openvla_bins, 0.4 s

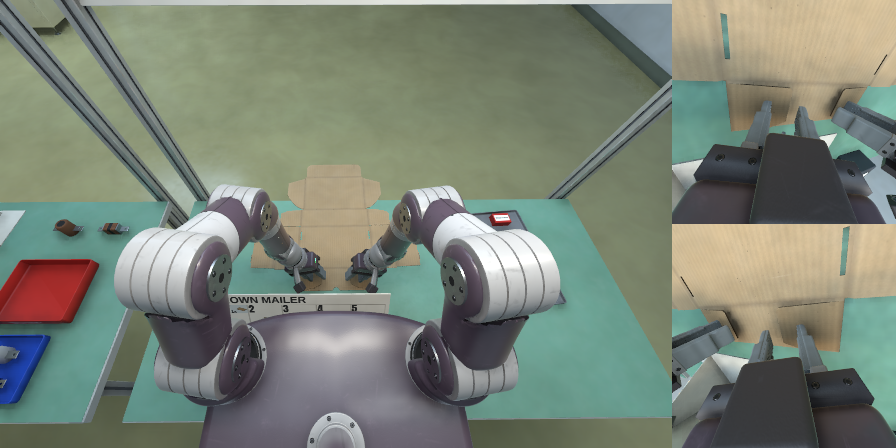R 61 171 891, -38 49 78, 92 19 33, 37. L -63 168 894, 38 49 78, 92 -21 -32, 36. Base. Head 0 58. Camera 878, 0 -53 -85

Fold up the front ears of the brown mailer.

131 120 116 129 134 124 107 125 121 117 128 122 132 106 128 128 128 128 128
